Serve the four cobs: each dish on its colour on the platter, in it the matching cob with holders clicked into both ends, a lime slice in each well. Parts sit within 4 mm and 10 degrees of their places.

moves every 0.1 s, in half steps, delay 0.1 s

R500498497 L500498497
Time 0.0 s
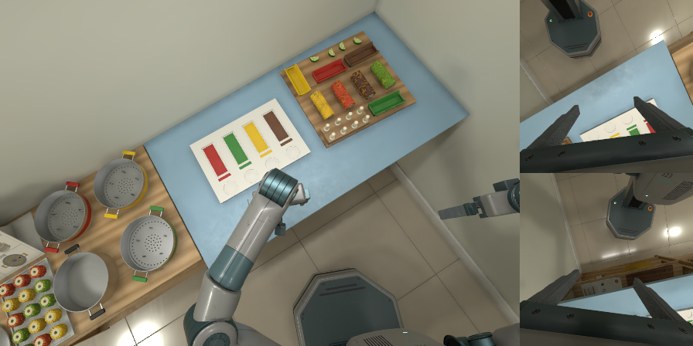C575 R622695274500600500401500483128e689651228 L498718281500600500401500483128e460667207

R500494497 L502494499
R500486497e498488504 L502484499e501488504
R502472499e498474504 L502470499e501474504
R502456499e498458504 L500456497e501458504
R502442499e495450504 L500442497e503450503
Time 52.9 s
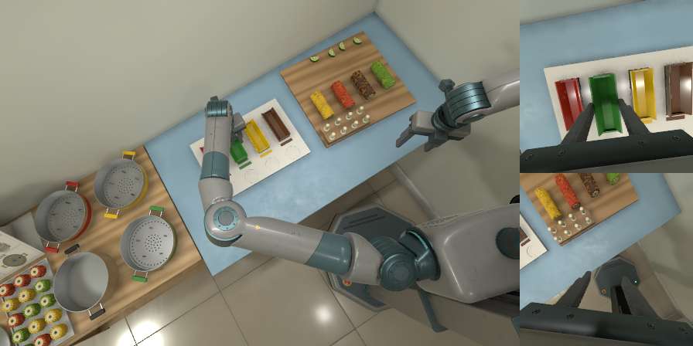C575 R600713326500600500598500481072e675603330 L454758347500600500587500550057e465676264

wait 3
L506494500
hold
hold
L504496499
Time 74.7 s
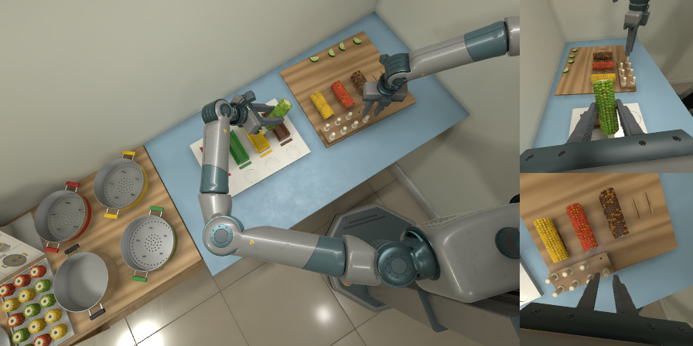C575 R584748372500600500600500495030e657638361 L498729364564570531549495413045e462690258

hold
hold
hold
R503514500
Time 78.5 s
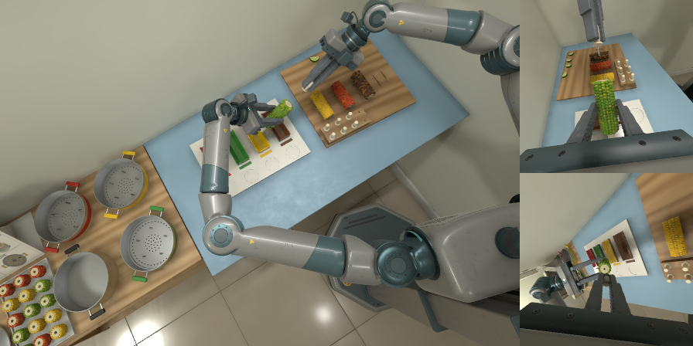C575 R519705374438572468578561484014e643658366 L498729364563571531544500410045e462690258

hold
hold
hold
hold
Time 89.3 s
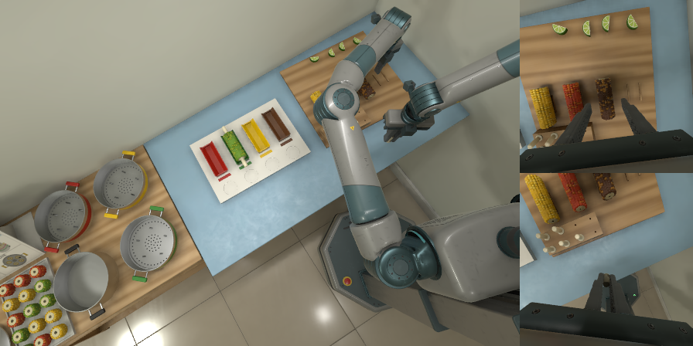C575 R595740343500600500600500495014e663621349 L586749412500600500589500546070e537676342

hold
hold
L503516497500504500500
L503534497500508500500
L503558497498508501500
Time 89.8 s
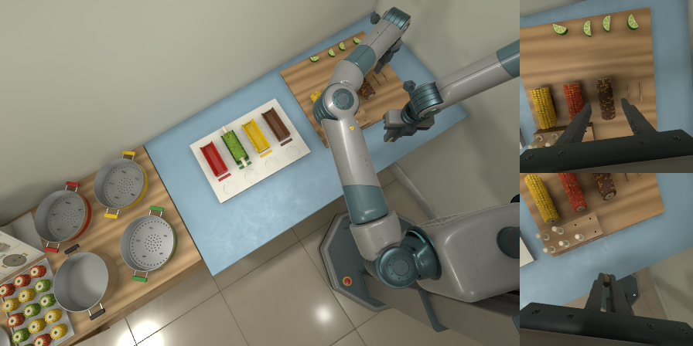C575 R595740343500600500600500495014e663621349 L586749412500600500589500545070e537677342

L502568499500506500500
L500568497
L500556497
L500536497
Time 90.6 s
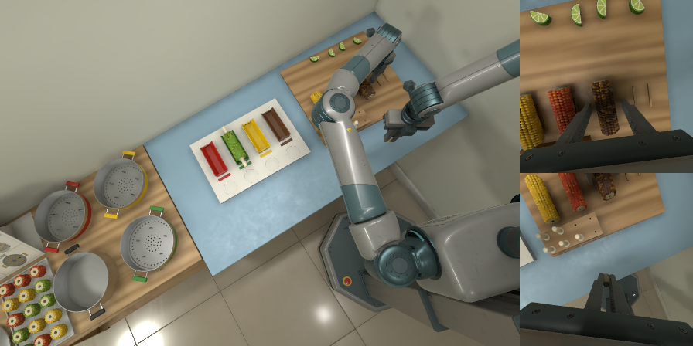C575 R595740343500600500600500495014e663621349 L586765412500600500591500542070e537685343

hold
hold
hold
hold
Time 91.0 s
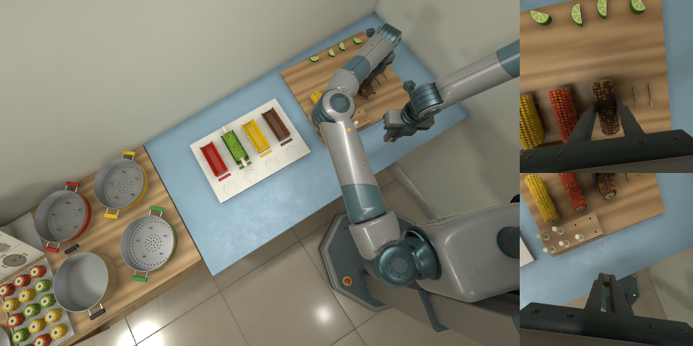C575 R595740343500600500600500495014e663621349 L586765412500600500591500542046e537685343

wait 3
L503498497
hold
hold
L503482497
L503462497
L496428495500498500500
R499496498501500502500 L485404492499494496500
R490490504501500504500 L459396477498484489500e448450474
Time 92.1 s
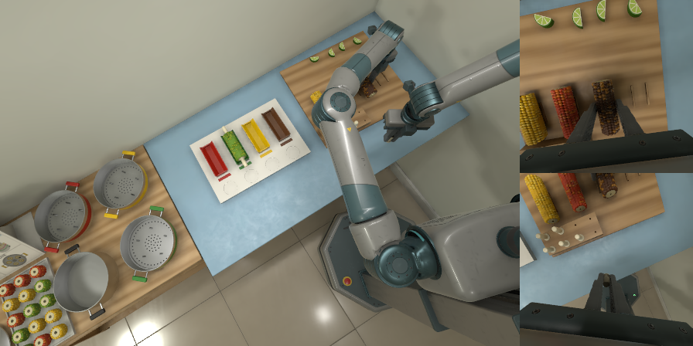C575 R595740343500600500600500495014e663621349 L586760412500600500591500542046e537683343

R474478512502500511500 L432408464496472480500e409460457
R444456527501502523500 L400424449493462471500e372476439
R415434540502502533500 L381436442491454465500e356490424
R393416551503500543500 L370446436488450462500
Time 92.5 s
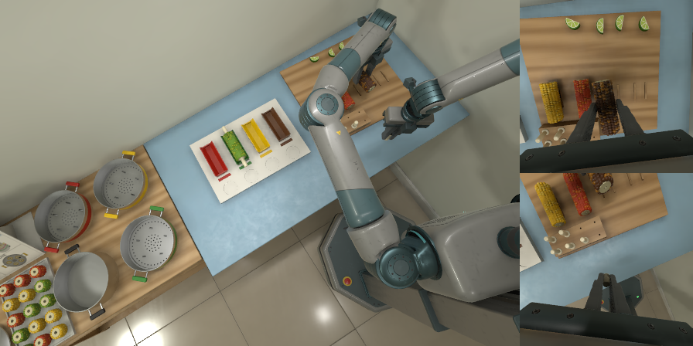C575 R592737345495600500600505495014e665621350 L577745408509600499584492554046e524675336

R381406559504500547500 L364454433484448461500
R375400564504500550500 L363460431480448462500
R375396567505500551500 L363466431477450462500
R375394567504500553500 L363472431476452463500
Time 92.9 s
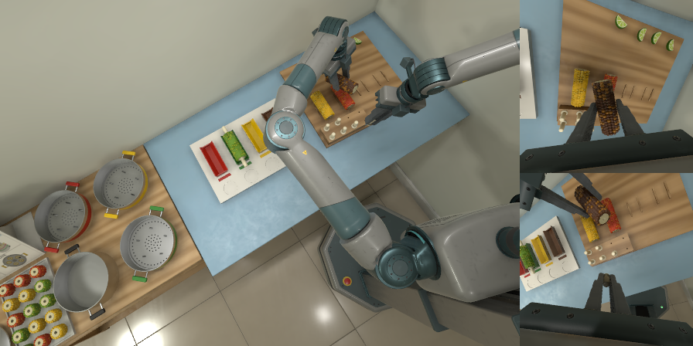C575 R573723355471596502595529495014e670623352 L555737397531595498562481576046e499676321

R375396564504500553500 L360476431473452463500
R372406564504500553500 L361476433471454464500
R370424561505500549500 L363476431468456464500
R369464551503500540500 L371478435468460467500
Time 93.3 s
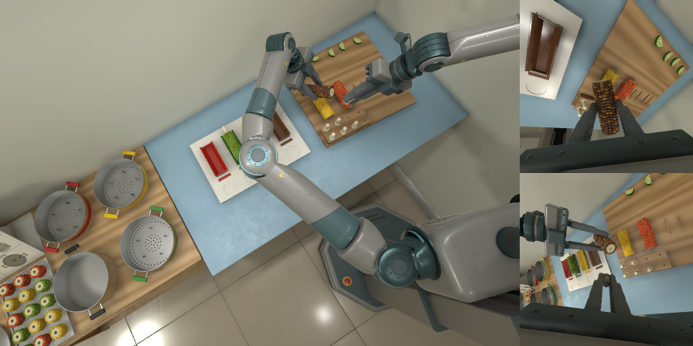C575 R551706366445583503583555496014e671628357 L531733387552585496534484593046e483682305

R378502537504502529500 L382478441471466470500
R404530521502502517500 L409484454476474476500
R436534508 L438486469483482483500
R469524501 L470490481
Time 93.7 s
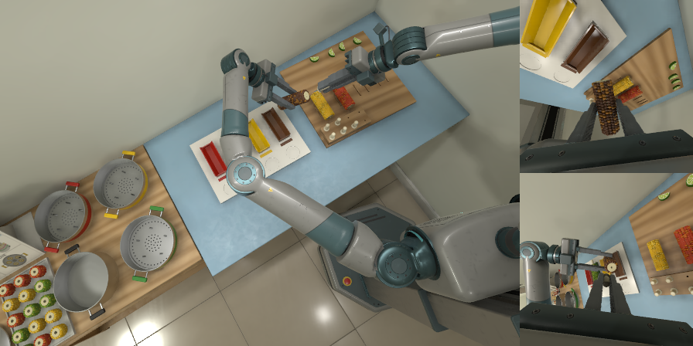C575 R531704374431572505572569497014e661636361 L510730377568573495512496599046e476686295

hold
R500504497
hold
hold
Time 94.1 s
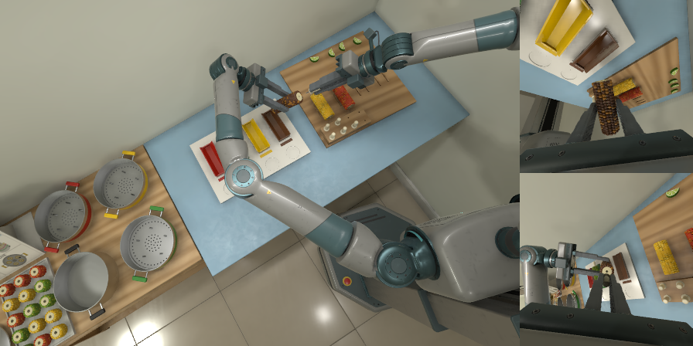C575 R526707374430571505571571497014e657638361 L506729375570571495508500600046e476687294

L502498499
hold
hold
R506496498
hold
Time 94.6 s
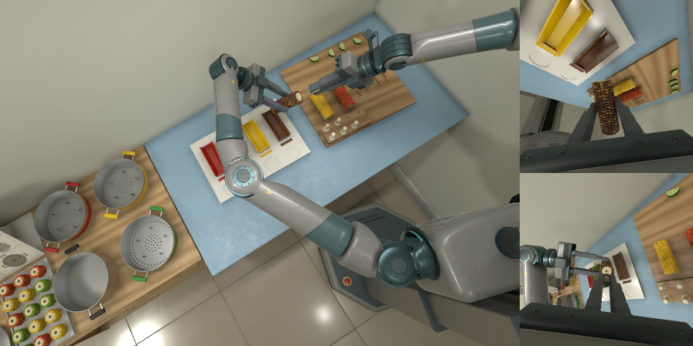C575 R526707374430571505571571497014e656638361 L506729375570571495508500600046e476687294

hold
hold
R493508498
R485518498
R475530498501500502500
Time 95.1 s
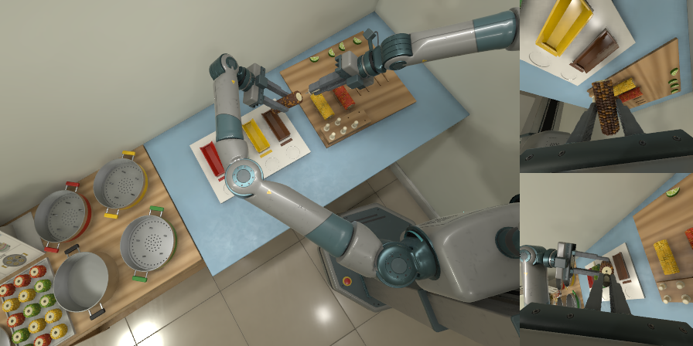C575 R526708374430571505571570497014e656638361 L506729375570571495508500600046e476687294

R469534501
R469532501 L503496497499500498500
R472528501
R476524500
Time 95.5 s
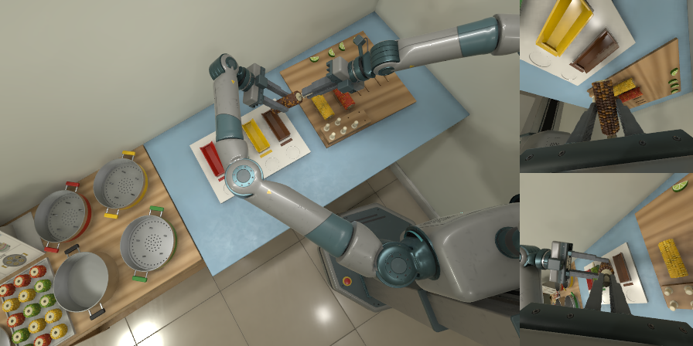C575 R520714374429571505571571497014e651642361 L506729375571571495508500600046e476687295

R477524499
R479522500
R482520500
R484516500
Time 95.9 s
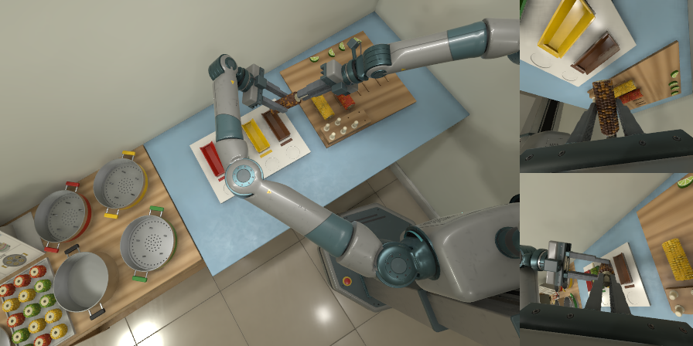C575 R517717375429571505571571497014e647644361 L505730375570571495507501600046e476687295

R492510499
R500502497
R507496496
R513490497
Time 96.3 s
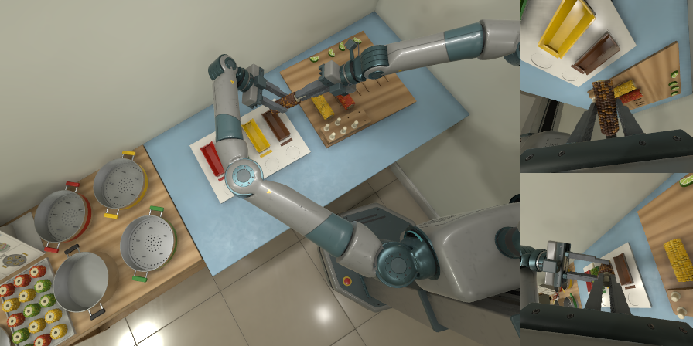C575 R516717375429571505570571497014e646645361 L505730375570571495507501600045e476687295

R516488497
R513490497
R509492498
hold
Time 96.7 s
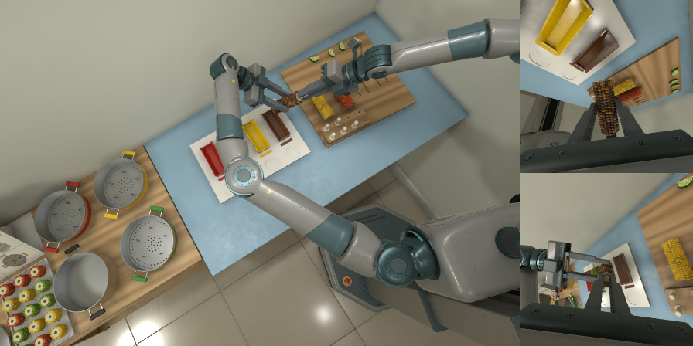C575 R518716374429570506570571497014e647644361 L507729375571571494508500600045e476687295

hold
R506494498500500500516
hold
hold
hold
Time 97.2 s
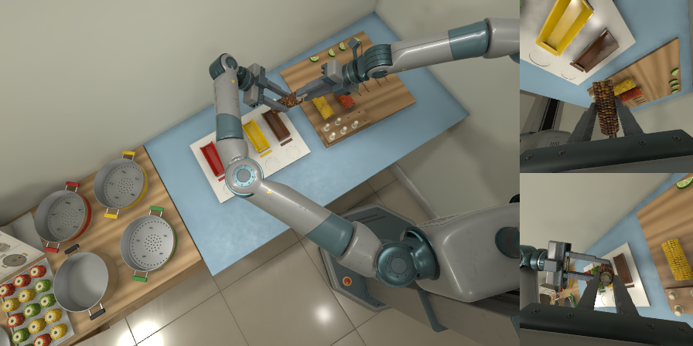C575 R518716374429571506571571497030e647643361 L506729375571570494508500600045e476687295

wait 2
R509492498
R519482497
R536466495
R556448494
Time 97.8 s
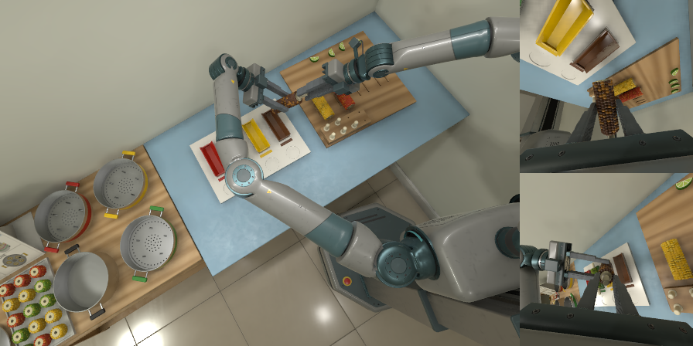C575 R519715374429571506571571497030e648643361 L506729375571570494508500600045e476687295

R568452493499500496500 L503496497508508501500
R571476491499500487500 L503496497521520500500
R575522488497498476500 L502496499543542497500
R579568487497498463500 L502498499565566496500
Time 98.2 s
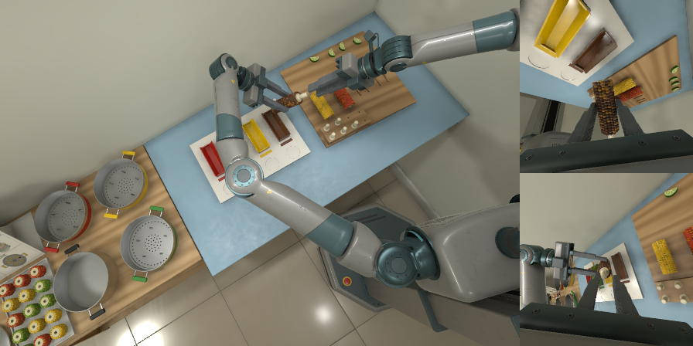C575 R528708374431572506572569497030e657637360 L506729375571571495512496599045e476687295

R589604483496500450500 L502498499583582494500e504516507
R600624484495500443500 L504496499593592493500
R610626480496500437500 L503496497595596494500
R622622478494500436500 L503496497597596492500
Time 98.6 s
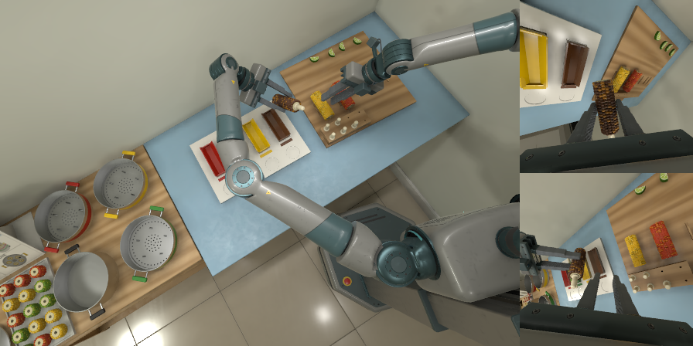C575 R542723372450587504587550496030e656637360 L506729375570571495549457576045e476689295

R628608479496500437500 L502496499597596492500
R626590480495500443500 L502496499597598492500
R609566482498500452500 L503496497598598494500
R583542486498500464500 L504496499598598494500
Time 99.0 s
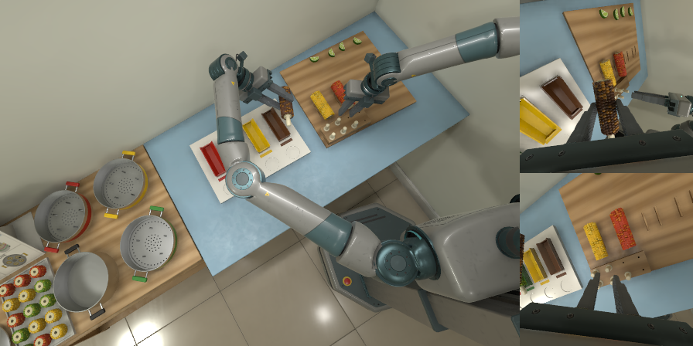C575 R562742368483599501598517495030e651639360 L506729375571571495571430507045e476693295

R556522491499500477500 L504496499597596492500
L504496499595596494500
L504496499595596494500
R506500498 L504496499597598495500e509514513
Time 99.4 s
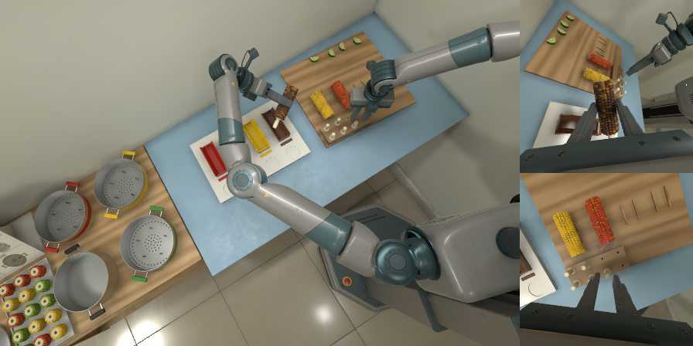C575 R572748367499600500600501495030e648639359 L506729375571571495551445434045e476697296

L503496497588588495500
L503496497573572495500
L503496497550550496500
hold
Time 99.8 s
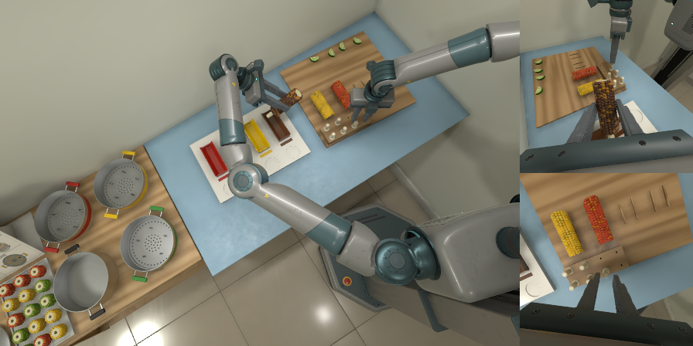C575 R573748366500600500600500495030e648640359 L506729375570571495506488401045e477699297

hold
hold
hold
hold
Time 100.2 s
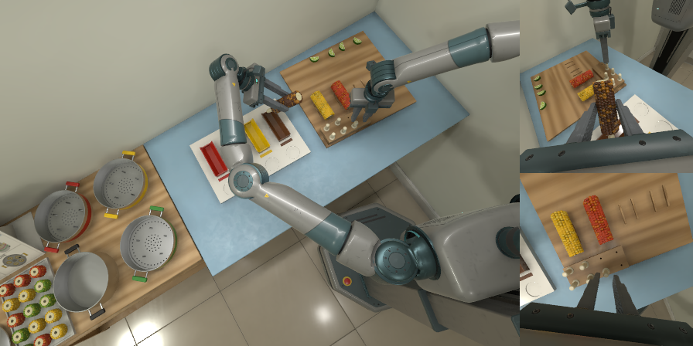C575 R573748366500600500600500495030e648640359 L506729375570571495494499400045e477700297

R502514499
R500530497
R502550496502500499500
R502558496
R503554497
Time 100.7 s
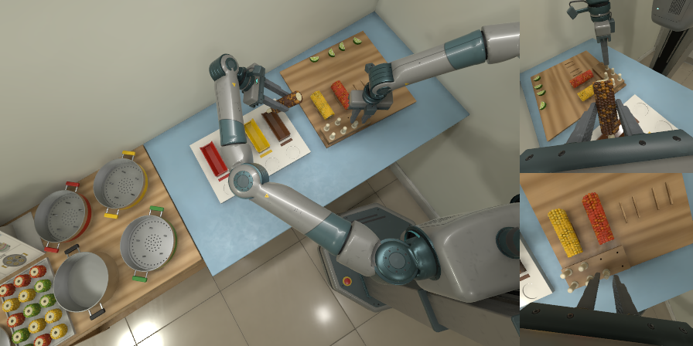C575 R573752366500600500600500495030e647642360 L506729375570571495494499400045e477700297

R503546500
R503530497
hold
hold
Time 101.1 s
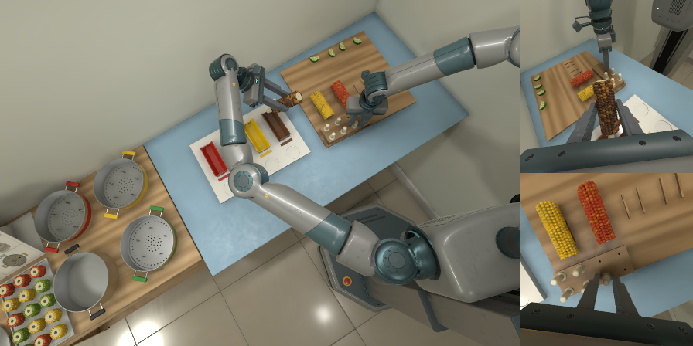C575 R573761366501600500600499495030e644646361 L506729375570571495494499400045e477700297

hold
R503498500
R503498500500500500470
Re496502498
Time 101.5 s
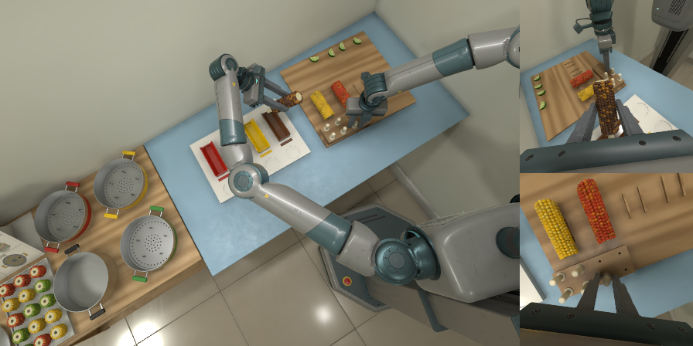C575 R573761366501600500600499495030e644646361 L506729375570571495494499400045e477700297

hold
hold
hold
hold
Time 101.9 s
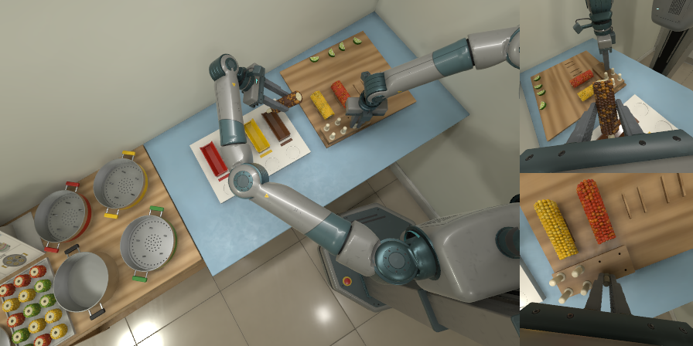C575 R573761366501600500600499495014e643646361 L506729375570571495494499400045e477700297

R502480499
R502460499
R500422500500500503500
R497392500500500506500
R480368502500500516500
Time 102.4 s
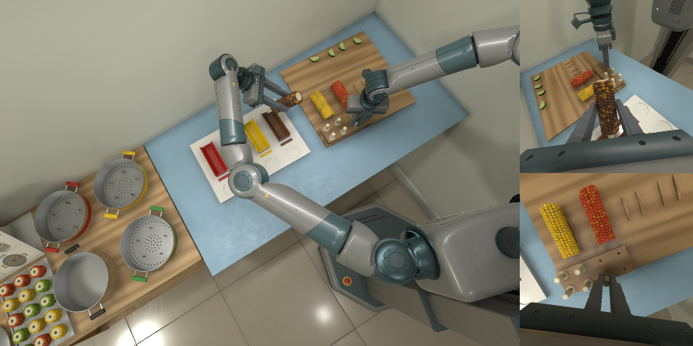C575 R573756366500600500600500495014e645643360 L506729375571571495494499400045e477700297

R460358506502500527500
R433356511503500546500
R413356515503500558500
R401354518504500568500
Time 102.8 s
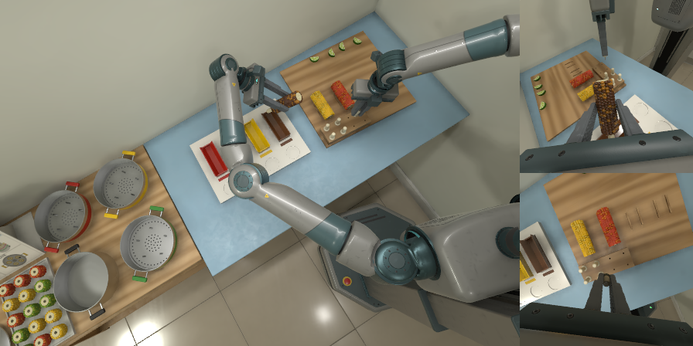C575 R566734367487599501599513495014e654634357 L506729375571571495494499400045e477700297

R394354518505500573500
R388366518504500571500
R384388516504500565500
R384436514504500553500
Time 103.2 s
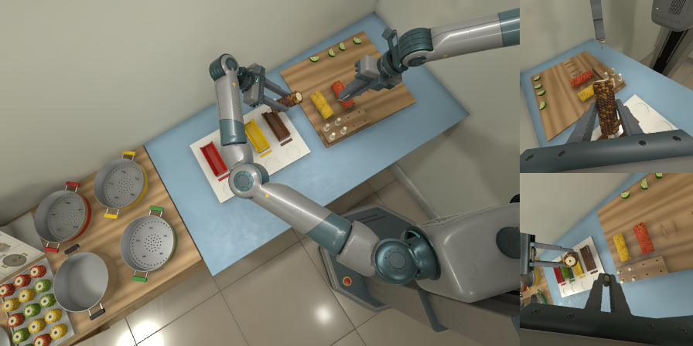C575 R549710371451587504587550496014e665631358 L506729375570571495494499400045e477700297

R389484512502500538500
R410518507501500523500
R437530504
R467524499
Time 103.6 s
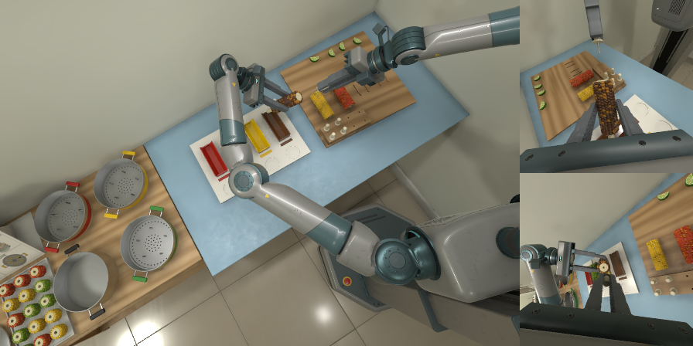C575 R531704373431572505572569496014e660636361 L506729375570571495494499400045e477700297

hold
hold
hold
hold
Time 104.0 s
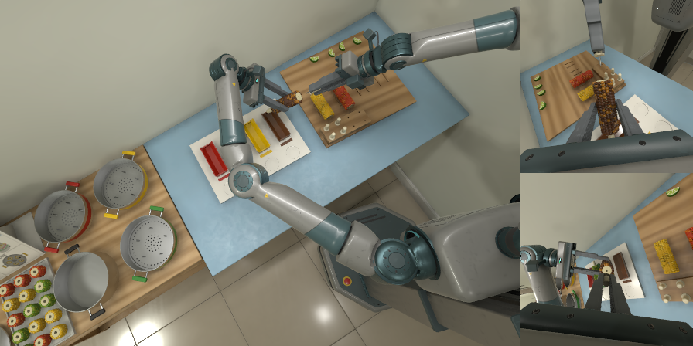C575 R526707374430571505571570496014e656638361 L506729375570571495494499400045e477700297

hold
hold
R494508500
R486518502498498501500
R473530502
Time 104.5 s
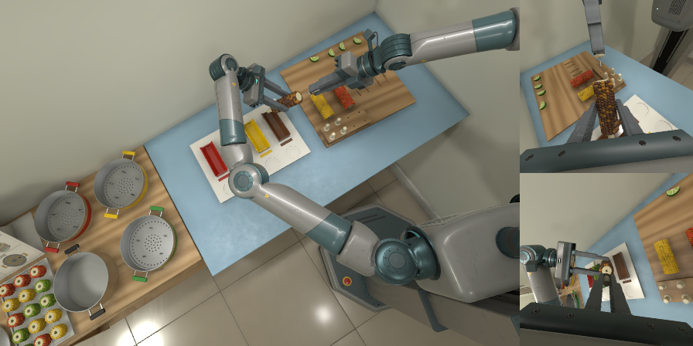C575 R525708374430571505571570497014e656638361 L506729375570571495494499400045e477700297

R467534502
R469532501500500503500
R473528500
R476524500
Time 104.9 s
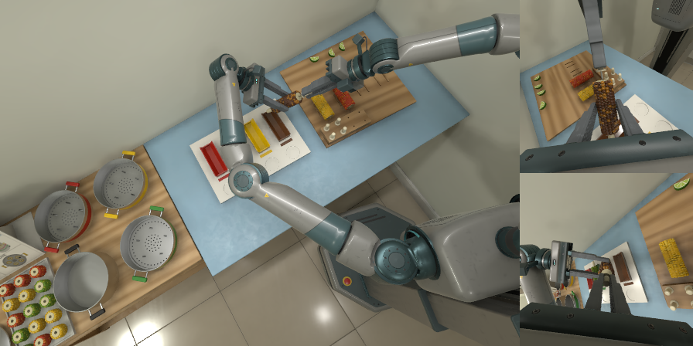C575 R520714374429571504571571496014e651643362 L506729375570571495494499400045e477700297

R477524499 L506494498502502499500
R477522499
R480520499
R485518498
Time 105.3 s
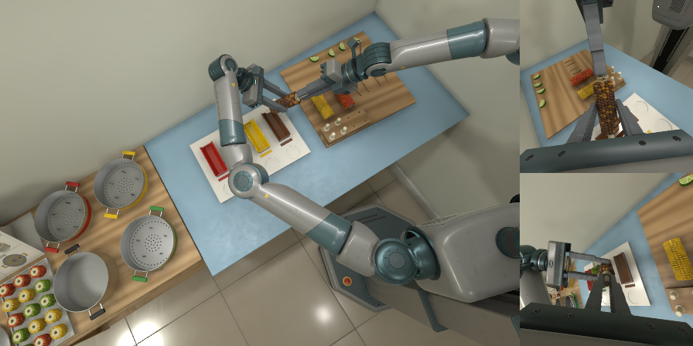C575 R517717375429570504570571496014e647646362 L505730375570571495494499400045e477700297

R490510498
R499502498
R506496498
R510490496
